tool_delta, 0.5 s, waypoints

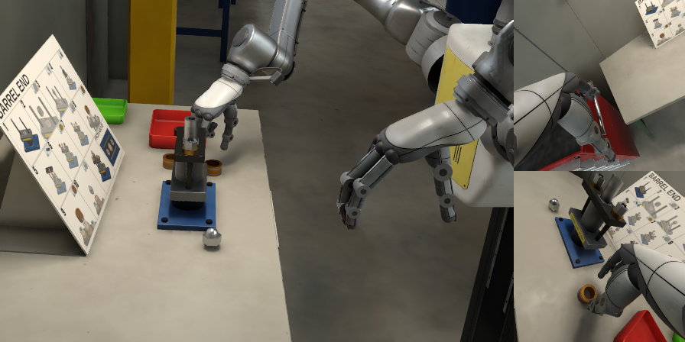R -37 691 1493, 0 100 1, -73 0 -68, 31, tips 13 19 134, 16 83 136, 7 48 80, -11 44 71. L 203 431 797, 0 100 0, 99 0 13, 104, tips 9 10 133, 25 -112 135, 7 -113 135, -11 -113 131. Base. Camera 750, 4 44 90, 100 -8 0

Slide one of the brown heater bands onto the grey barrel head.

R500498530500500500499t500501500i500500500m500500500r500500500 L500500500 B500500500
